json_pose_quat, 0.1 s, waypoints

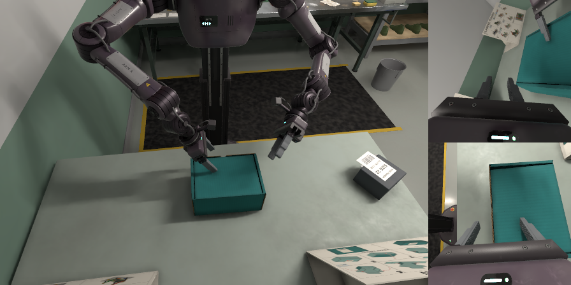R 511 -43 123, 2 51 -86, 100 3 4, 90. L 590 149 229, 76 -57 -31, -51 -23 -83, 34. Base. Camera 1066 -61 839, -66 3 -75, 5 100 -1
{"right": {"position": [0.511, -0.043, 0.123], "rotation": [0.175, -0.667, -0.697, -0.196], "gripper": 0.090}, "left": {"position": [0.590, 0.149, 0.229], "rotation": [0.121, -0.532, 0.610, -0.575], "gripper": 0.034}, "base": [0.000, 0.000, 0.000]}

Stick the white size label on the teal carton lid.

{"right": {"position": [0.511, -0.043, 0.121], "rotation": [0.174, -0.668, -0.697, -0.191], "gripper": 0.089}, "left": {"position": [0.590, 0.190, 0.219], "rotation": [0.169, -0.544, 0.580, -0.583]}}
